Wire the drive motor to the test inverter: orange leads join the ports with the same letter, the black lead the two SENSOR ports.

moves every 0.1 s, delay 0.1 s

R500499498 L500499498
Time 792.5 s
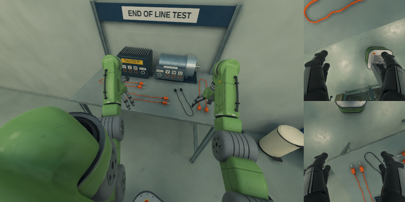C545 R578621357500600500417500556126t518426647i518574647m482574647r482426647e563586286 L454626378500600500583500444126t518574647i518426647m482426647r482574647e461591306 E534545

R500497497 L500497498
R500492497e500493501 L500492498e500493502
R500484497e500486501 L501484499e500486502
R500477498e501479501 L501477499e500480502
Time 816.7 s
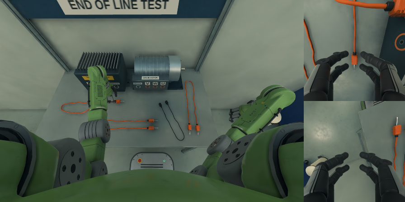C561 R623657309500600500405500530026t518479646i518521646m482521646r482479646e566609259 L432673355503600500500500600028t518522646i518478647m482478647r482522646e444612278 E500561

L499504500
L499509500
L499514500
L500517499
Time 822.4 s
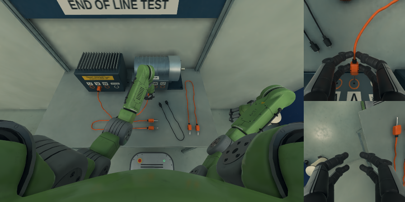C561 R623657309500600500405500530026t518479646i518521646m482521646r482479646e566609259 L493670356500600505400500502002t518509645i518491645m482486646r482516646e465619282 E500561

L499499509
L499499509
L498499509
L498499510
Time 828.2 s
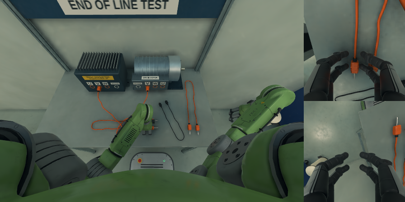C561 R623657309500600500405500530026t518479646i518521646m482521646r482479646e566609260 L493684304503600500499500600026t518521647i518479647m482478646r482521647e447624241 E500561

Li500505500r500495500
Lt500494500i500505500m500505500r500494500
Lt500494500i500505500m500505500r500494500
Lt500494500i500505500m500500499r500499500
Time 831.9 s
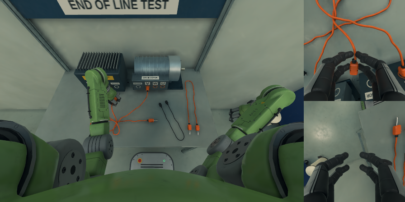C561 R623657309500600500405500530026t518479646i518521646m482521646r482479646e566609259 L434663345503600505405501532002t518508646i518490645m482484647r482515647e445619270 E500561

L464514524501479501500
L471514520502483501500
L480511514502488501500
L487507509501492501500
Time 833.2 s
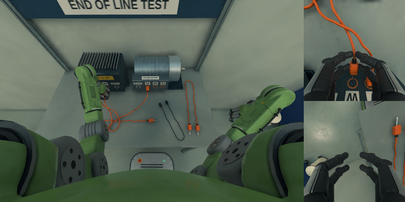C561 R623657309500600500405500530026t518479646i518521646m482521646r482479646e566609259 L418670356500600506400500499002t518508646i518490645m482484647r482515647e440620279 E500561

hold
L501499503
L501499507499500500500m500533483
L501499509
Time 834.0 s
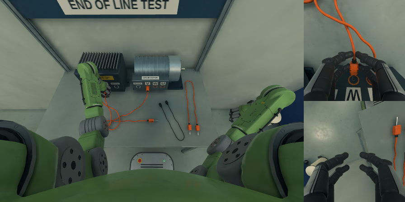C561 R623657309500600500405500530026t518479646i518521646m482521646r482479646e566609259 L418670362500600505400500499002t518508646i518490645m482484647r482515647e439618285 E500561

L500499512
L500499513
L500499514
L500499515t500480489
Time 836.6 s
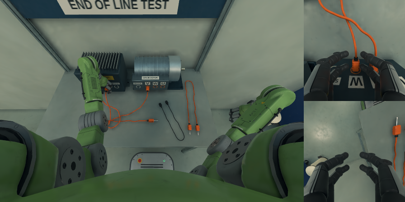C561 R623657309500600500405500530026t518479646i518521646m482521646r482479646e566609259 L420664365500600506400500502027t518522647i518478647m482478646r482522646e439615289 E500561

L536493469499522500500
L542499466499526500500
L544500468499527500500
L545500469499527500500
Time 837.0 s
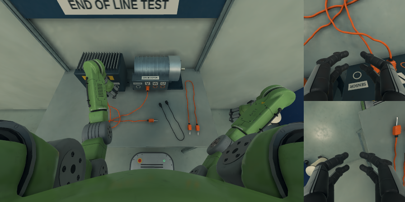C561 R623657309500600500405500530026t518479646i518521646m482521646r482479646e566609259 L437661352501600506407499537027t518522647i518478647m482478646r482522646e446618275 E500561

L546500470498528500500
L546501471498529500500
L546501471499529500500
L546501471499528499500
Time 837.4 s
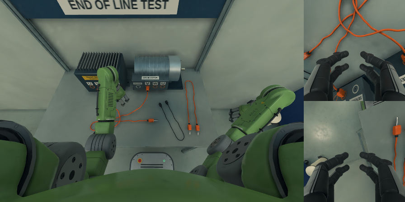C561 R623657309500600500405500530026t518479646i518521646m482521646r482479646e566609259 L456661340502600504429499571027t518522647i518478647m482478646r482522646e451618264 E500561

L546501471499528499500
L545504471499528500500
L545508471499528500500
L543514473499527500500
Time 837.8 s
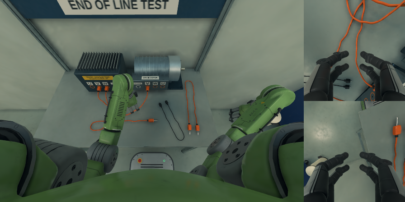C561 R623657309500600500405500530026t518479646i518521646m482521646r482479646e566609259 L475663329502600502462499592027t518522647i518478647m482478646r482522646e453619256 E500561

L540519475499525499500
L535520477500522499500e500505490
L530518480500519499500e500503492
R499499499 L521514485500513499500
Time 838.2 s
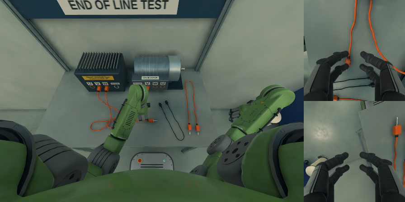C561 R623657309500600500405500530026t518479646i518521646m482521646r482479646e566609259 L490671320502600500493500600027t518522647i518478647m482478646r482522646e453621252 E500561

L513508490500508499500
L506503495500504499500
hold
hold
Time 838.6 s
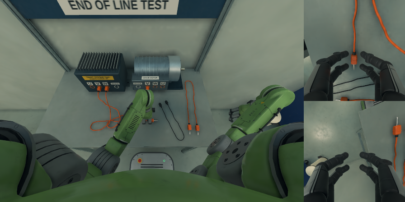C561 R623657309500600500405500530026t518479646i518521646m482521646r482479646e566609259 L493673317503600500501500600027t518522647i518478647m482478646r482522646e454621251 E500561

hold
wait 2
L498499499
hold
hold
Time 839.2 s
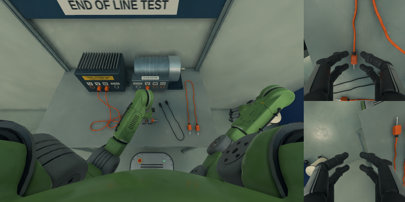C561 R623657309500600500405500530026t518479646i518521646m482521646r482479646e566609259 L493673317503600500501500600027t518522647i518478647m482478646r482522646e454621251 E500561

hold
L499504499
L499509499
L498515498
L498518498501499500500
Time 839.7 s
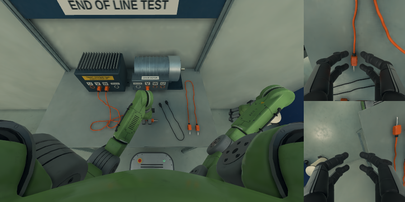C561 R623657309500600500405500530026t518479646i518521646m482521646r482479646e566609259 L493677317503600500501500600027t518522647i518478647m482478646r482522646e453623251 E500561

L499518498
L499514499
L499511499500500500500
L499508499t500497500i500503500m500502500r500498500
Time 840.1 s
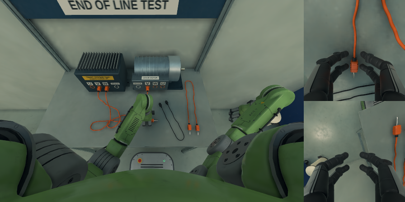C561 R623657309500600500405500530026t518479646i518521646m482521646r482479646e566609259 L493683317503600500500500600027t518522647i518478647m482478646r482522646e453625250 E500561

L499505499t500494500i500505500m500504500r500496500
L499502499i500505500r500496500
Lt500494500i500505500m500504500r500496500
Lt500494500i500505500m500504500r500496500
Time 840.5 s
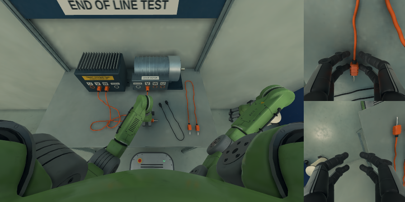C561 R623657309500600500405500530026t518479646i518521646m482521646r482479646e566609259 L493685317503600500500500600017t518516647i518483647m482482646r482519646e453625250 E500561

Lt500494500i500505500m500504500r500496500
Li500505500m500499500r500501500
Lt500493497i500510496m500510496r500490496
Lt500481490i500526486m500528487r500472487
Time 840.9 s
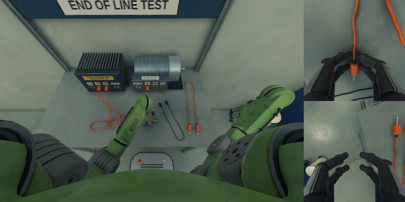C561 R623657309500600500405500530026t518479646i518521646m482521646r482479646e566609259 L493685317503600500500500600004t518509647i518489646m482483646r482517646e453625250 E500561

L499496499t500478487i500530481m500534482r500466482
L500491499t500477486i500532480m500535481r500465481
L500483499t500477486i500532480r500465480
L499477499i500533480m500535480r500464480
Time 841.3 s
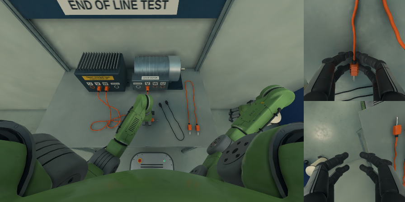C561 R623657309500600500405500530026t518479646i518521646m482521646r482479646e566609259 L493681317503600500500500600002t518508646i518490645m482485646r482515646e453624250 E500561

L499473499t500476486m500536480
L499474499
L500480499
L500486499t500477486m500535480
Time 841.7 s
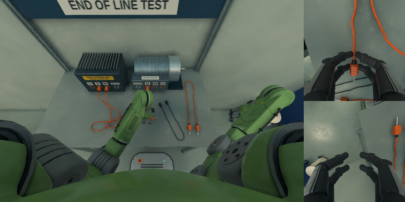C561 R623657309500600500405500530026t518479646i518521646m482521646r482479646e566609260 L493671317503600501500499600002t518508646i518490645m482485646r482515646e453621251 E500561

Li500532480r500465480
L499498499
Lm500535481
hold
L499499500m500535480
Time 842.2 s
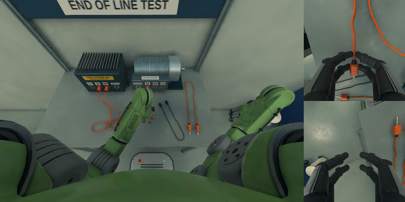C561 R623657309500600500405500530026t518479646i518521646m482521646r482479646e566609259 L493670317503600500500500600002t518508646i518490645m482485646r482515646e453621251 E500561

L500497502500496500500
L502494506500491500500
L505490513500483500500
L507487520500476500500
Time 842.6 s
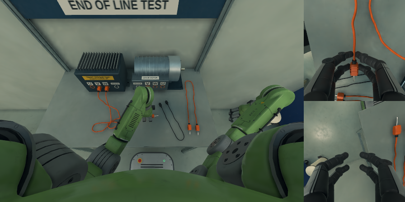C561 R623657309500600500405500530026t518479646i518521646m482521646r482479646e566609260 L494668320502600500487500599002t518508646i518490645m482485646r482515646e455620254 E500561

L509486525500471500500
L509487527501468500500
L509489528501467500500
L509492528501467499500
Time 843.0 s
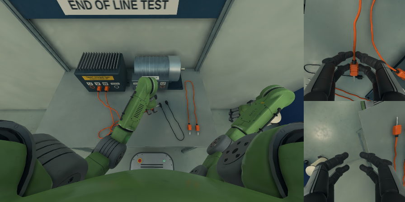C561 R623657309500600500405500530026t518479646i518521646m482521646r482479646e566609259 L498663331502600502446500584002t518508646i518490645m482485646r482515646e461619265 E500561

L509497528500467499500
L509502527500466500500
L509507527501466500500
L509511527501467500500
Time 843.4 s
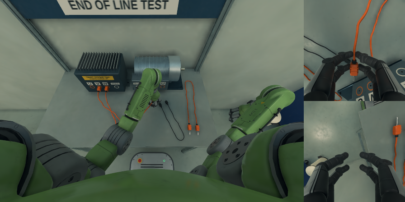C561 R623657309500600500405500530026t518479646i518521646m482521646r482479646e566609259 L502663343501600502413500549002t518508646i518490645m482485646r482515646e466619276 E500561

L509514528501467499500
L508513526501468499500
L506510520501475499500
L504507513501483500500
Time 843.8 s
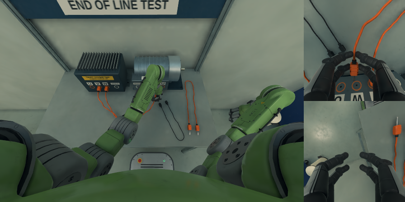C561 R623657309500600500405500530026t518479646i518521646m482521646r482479646e566609259 L505669353500600502401500512002t518508646i518490645m482485646r482515646e470620283 E500561

L502503506
L500500501501497499500
hold
L498499498501500500500
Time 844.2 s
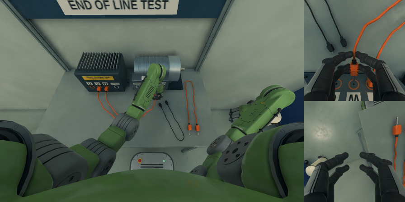C561 R623657309500600500405500530026t518479646i518521646m482521646r482479646e566609259 L506670356500600503400500500002t518508646i518490645m482485646r482515646e471619286 E500561

L499500499
hold
hold
hold
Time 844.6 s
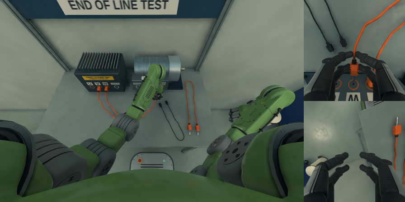C561 R623657309500600500405500530026t518479646i518521646m482521646r482479646e566609259 L506670356499600503400499501002t518508646i518490645m482485646r482515646e471619286 E500561

L500499502
L500499506501501499500
L500499509
L499500509
L499499509
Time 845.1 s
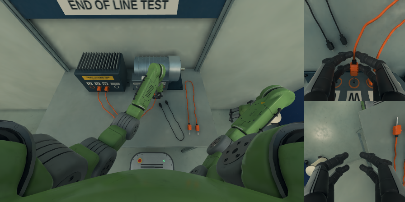C561 R623657309500600500405500530026t518479646i518521646m482521646r482479646e566609259 L507670359500600504400500502002t518508646i518490645m482485646r482515646e472618289 E500561

L499499509
L499499511
L499499512
L499498514
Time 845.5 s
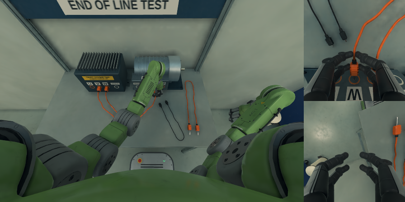C561 R623657309500600500405500530026t518479646i518521646m482521646r482479646e566609259 L507670363500600504400500502002t518508646i518490645m482485646r482515646e473616292 E500561

L499498514
L499499515
L499499515
L499499511
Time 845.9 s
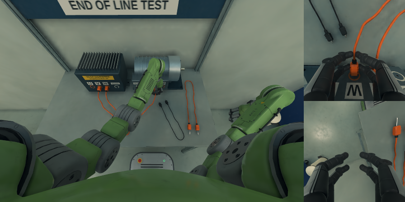C561 R623657310500600500405500530026t518479646i518521646m482521646r482479646e566609260 L507670368500600503400500501002t518508646i518490645m482485646r482515646e474614297 E500561

hold
L499499504
L499499501
L499499499
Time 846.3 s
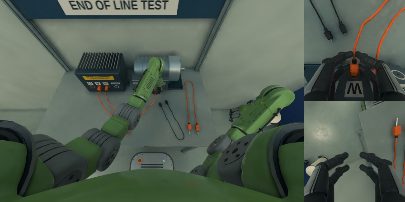C561 R623657309500600500405500530026t518479646i518521646m482521646r482479646e566609260 L507670368500600504400500501002t518508646i518490645m482485646r482515646e474614297 E500561

L499499497
hold
hold
hold
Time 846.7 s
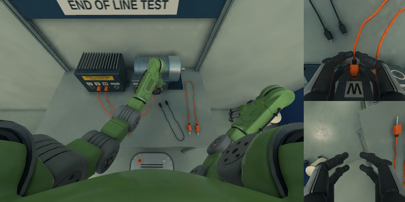C561 R623657309500600500405500530026t518479646i518521646m482521646r482479646e566609259 L507670366500600504400500501002t518508646i518490645m482485646r482515646e473615294 E500561

L500500499t500480488i500529483m500532483r500468483
Lt500492495i500514493m500518492r500482492
Lt500508500i500495500m500500499r500499499
Lt500513501i500488501m500494501r500506501
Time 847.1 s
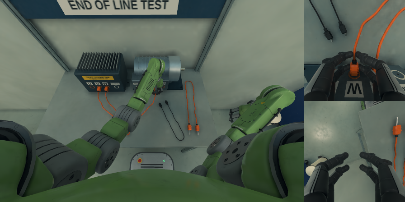C561 R623657309500600500405500530026t518479646i518521646m482521646r482479646e566609259 L507670367500600504400500502003t518509646i518490645m482485646r482516646e474615294 E500561

Lt500513502i500486502m500493501r500506501
L499499499t500505501i500493502m500496501r500503501
L499494499m500499500r500499500
L499488498t500498500i500502500m500501500
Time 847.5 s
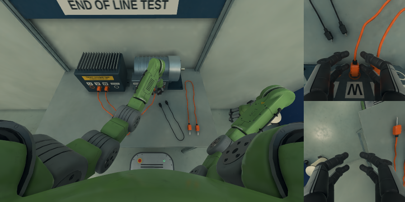C561 R623657309500600500405500530026t518479646i518521646m482521646r482479646e566609259 L507670366500600504400500502026t518521647i518479647m482479647r482521647e473615294 E500561

L501481494500498500500
L504477487500495501500m500501500
L510484475500489500500
L515497464500484500500
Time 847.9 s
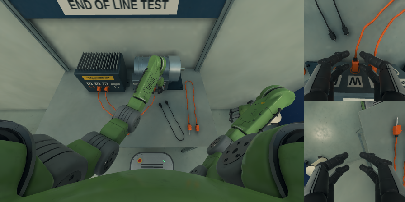C561 R623657309500600500405500530026t518479646i518521646m482521646r482479646e566609259 L508662363500600505400500497023t518520647i518480647m482480646r482520647e474615291 E500561

L517511460500482500500
L516518464500483500500
L513522470499486500500
L511521476499489500500
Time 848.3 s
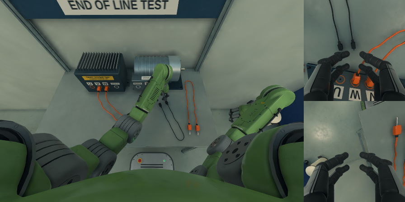C561 R623657309500600500405500530026t518479646i518521646m482521646r482479646e566609259 L514666350499600505403500475023t518520647i518481647m482480646r482520647e474620283 E500561

L507517483499492500500
L504511489500495500500
L501505494
hold
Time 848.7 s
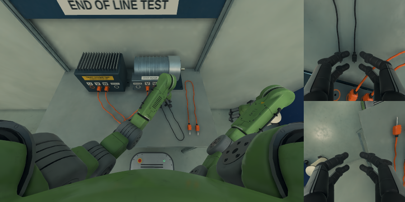C561 R623657309500600500405500530026t518479646i518521646m482521646r482479646e566609259 L518674342498600504407499463023t518520647i518481647m482480646r482520647e474624278 E500561

L499499499500500499500
hold
hold
L499504498
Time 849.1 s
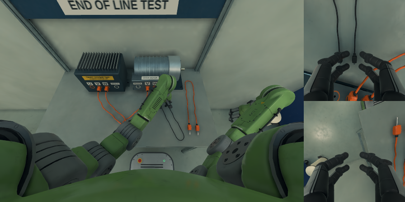C561 R623657309500600500405500530026t518479646i518521646m482521646r482479646e566609259 L518674342499600504407500463023t518520647i518481647m482480646r482520647e474624278 E500561

L499509498
L499514497
L499517498
L498517498500499500500
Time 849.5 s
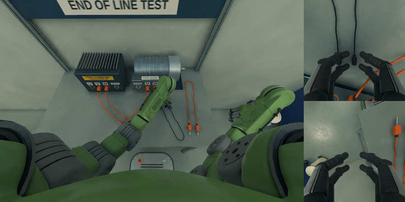C561 R623657309500600500405500530026t518479646i518521646m482521646r482479646e566609259 L518678342498600504407500463023t518520647i518481647m482480646r482520647e474626277 E500561

L499514499
L499511499
L499508499t500497500i500503500m500502500r500497500
L499505499t500494500i500505500m500505500r500495500
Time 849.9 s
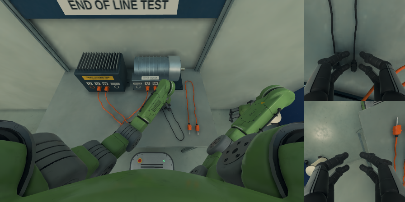C561 R623657309500600500405500530026t518479646i518521646m482521646r482479646e566609259 L518684341498600504407500462023t518519647i518481647m482480646r482519647e473627277 E500561

L499502499i500505500r500495500
Lt500494500i500505500m500505500r500495500
Lt500494500i500506500m500505500r500495500
Lt500494500i500506500m500500499r500499500
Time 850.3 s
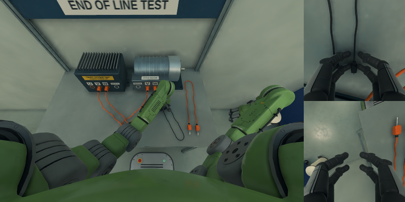C561 R623657309500600500405500530026t518479646i518521646m482521646r482479646e566609259 L518684342498600504407500462012t518514647i518486647m482485647r482514647e473627277 E500561

Lt500493499i500506499m500500499
Lt500493499i500506499
L500501499t500493499i500505500m500500501
L500496499t500494499i500505500
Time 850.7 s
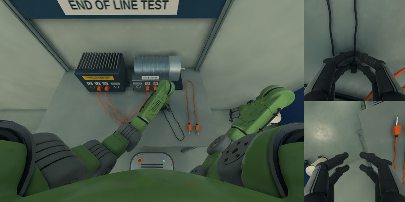C561 R623657309500600500405500530026t518479646i518521646m482521646r482479646e566609260 L518684342498600504407500462001t518509647i518491647m482484646r482514647e474627278 E500561

L500489499t500493499i500506499
L499475499t500496499i500503499m500502499r500498499
L498463499t500484492i500522489m500521491r500480491
L499457499t500473483i500538475m500537479r500463479
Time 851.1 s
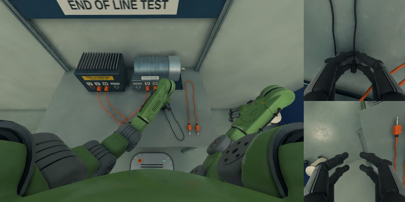C561 R623657309500600500405500530026t518479646i518521646m482521646r482479646e566609259 L518678341498600504407500462000t518507648i518491648m482484647r482514647e473625277 E500561

L499458498t500465474i500548461m500546467r500455467
L500467499t500467476i500545463
L500479499t500469477m500545468
L499490500
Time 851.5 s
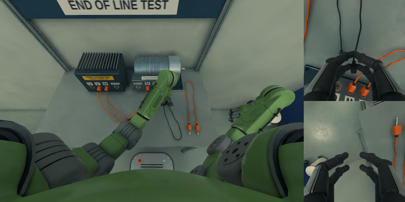C561 R623657309500600500405500530026t518479646i518521646m482521646r482479646e566609259 L518663342499600504407500462000t518503646i518495647m482486646r482511646e475621279 E500561

hold
hold
hold
Re501501501 Le500496500
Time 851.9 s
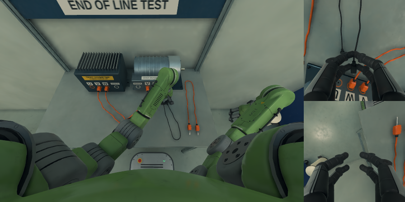C561 R623657309500600500405500530026t518479646i518521646m482521646r482479646e566609259 L518662342498600504407500462000t518503646i518495647m482486646r482511646e475620279 E500561

hold
hold
hold
hold
L494499501500502500500
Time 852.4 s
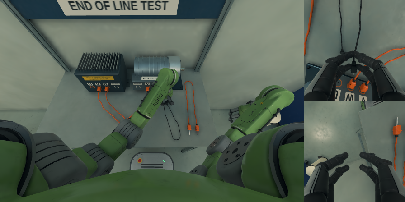C561 R623658309500600500405500530026t518479646i518521646m482521646r482479646e566610259 L518662342498600504407500462000t518503646i518495647m482486646r482511646e475620279 E500561

L487499504500504500500
L476499509499506499500
L466499514499508499500
L458500517499510500500
